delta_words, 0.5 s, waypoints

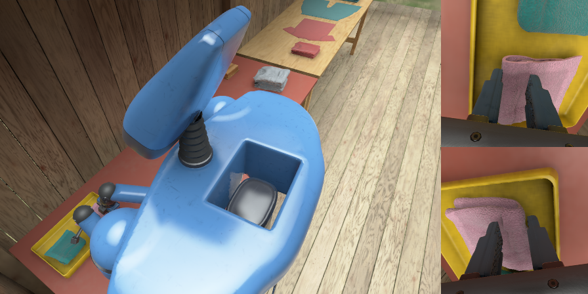R -575 1186 703, -31 94 11, 80 33 -50, 32. L -625 1187 621, -24 94 23, -81 -32 48, 30. Base. Camera 2055, -2 73 69, 100 3 0

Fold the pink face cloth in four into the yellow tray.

R right 30 up 29 away 10 tipright 3 open 22 L right 5 up 29 near 27 tipnear 3 tipright 1 open 22 B500500500
